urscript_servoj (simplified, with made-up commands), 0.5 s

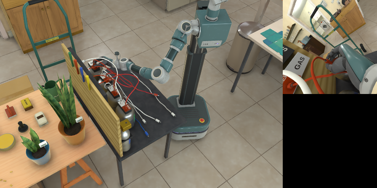R joints 51 28 128 91 39 -25 -10, 35 -788 930, 30 -94 -16, -95 -29 -10, 11, tips 14 32 124, 24 58 125, 7 59 125, -10 43 56, -22 42 51. Torso joints 736. Base. Camera 1500 -564 2334, -64 5 -77, 7 100 1
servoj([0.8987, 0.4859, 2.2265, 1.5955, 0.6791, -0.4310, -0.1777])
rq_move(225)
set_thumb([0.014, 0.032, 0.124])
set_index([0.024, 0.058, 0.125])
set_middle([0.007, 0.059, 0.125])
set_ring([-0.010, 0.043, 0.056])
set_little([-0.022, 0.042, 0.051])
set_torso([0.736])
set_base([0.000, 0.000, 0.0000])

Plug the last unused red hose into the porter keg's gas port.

servoj([0.8798, 0.4788, 2.2310, 1.5722, 0.6960, -0.4115, -0.1819])
rq_move(255)
set_thumb([0.017, 0.054, 0.116])
set_index([0.022, 0.048, 0.121])
set_middle([0.006, 0.050, 0.121])
set_ring([-0.010, 0.042, 0.056])
set_little([-0.021, 0.042, 0.051])
set_base([0.000, 0.000, 0.0002])
